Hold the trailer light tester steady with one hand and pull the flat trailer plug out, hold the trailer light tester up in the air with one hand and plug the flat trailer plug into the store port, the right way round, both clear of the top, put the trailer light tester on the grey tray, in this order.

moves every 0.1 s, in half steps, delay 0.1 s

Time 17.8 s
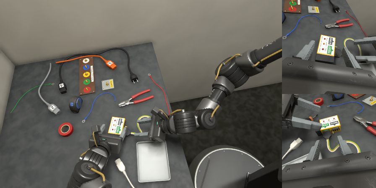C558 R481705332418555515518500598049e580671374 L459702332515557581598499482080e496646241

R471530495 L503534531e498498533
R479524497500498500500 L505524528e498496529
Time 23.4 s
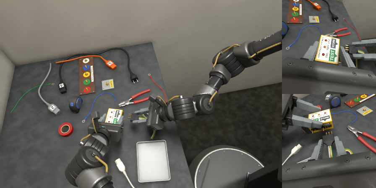C558 R480694339418555514517500599032e578668384 L460690339514557581599500483059e492640239

R483500502
R487500502
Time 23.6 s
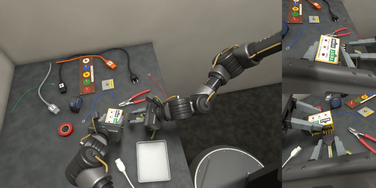C558 R477695339418555514517501599032e577668383 L460690339514557581599500483059e492640239

R489498503 L502498501
R492498502
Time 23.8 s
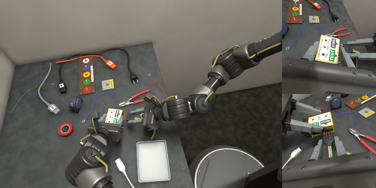C558 R476695340417555514517501599032e577668383 L460690339514557581599500483059e492640239

R493498501 L504500500501502498500
R493500501 L507500499
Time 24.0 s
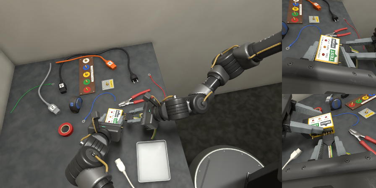C558 R475695340417555514517501599032e577668382 L460690340514557581599500483059e492640239

R490498501 L511498501499504497500
R487498502 L512498502
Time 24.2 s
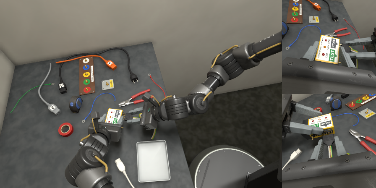C558 R475695340418555514517501599032e577668382 L460690339514557581599500483059e492640239

R487498502501500503500 L514498503
R485500503 L517500502500506496500
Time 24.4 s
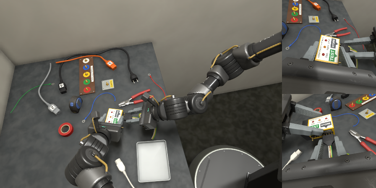C558 R474694340418555514517501599032e576667382 L460690339514558581599500483059e492640239

R482500504 L520500502
R480498503 L523500504501508494500
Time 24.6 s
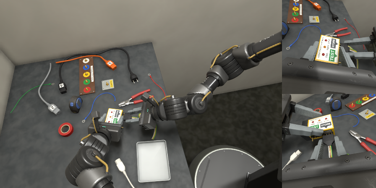C558 R473695340417554514517501599032e576667382 L460690339513558581599501483059e492640239

R480498503 L528500504
R482498504
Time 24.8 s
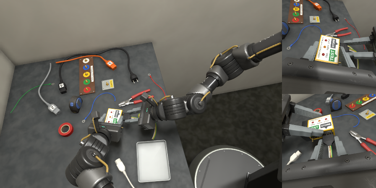C558 R473695340417555514517501598032e576667381 L460690339513557581599501483059e493640239

L525500505
R489500503 L519500503
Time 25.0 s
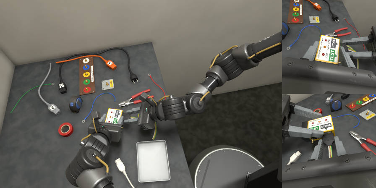C558 R472695340418555514517500598032e576667381 L460690339513557581599501483059e493640238

R495500502 L512500502501506494500
R498500499 L504500500500502496500
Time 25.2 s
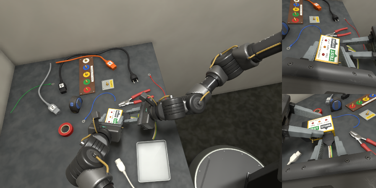C558 R472695340418555514517500598032e576667381 L460690339513557581599501483059e493640239

R504500497500498500500 L498500499499500497500
R505500498 L496498500500500500500
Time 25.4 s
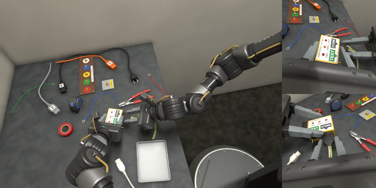C558 R472695340417555515518500598032e576667381 L460690339514557581599501483059e492640239

hold
hold
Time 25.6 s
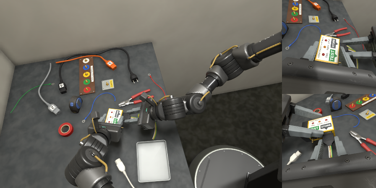C558 R472695340418555514517500598032e576667381 L460690339514557581598500483059e492640239

hold
R503500499 L498498499500498500500
R501500498500500500514 L500498500
